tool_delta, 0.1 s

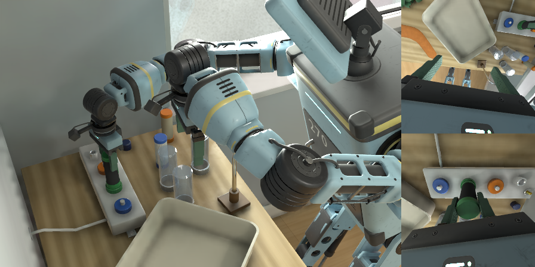R -278 1047 1150, 0 100 0, -61 0 79, 40. L -35 774 912, 0 100 0, -33 0 95, 110. Base. Camera 1201, -1 63 77, 100 1 0

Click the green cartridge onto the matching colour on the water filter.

R500501518500500500490 L502501501500500500500 B500500500
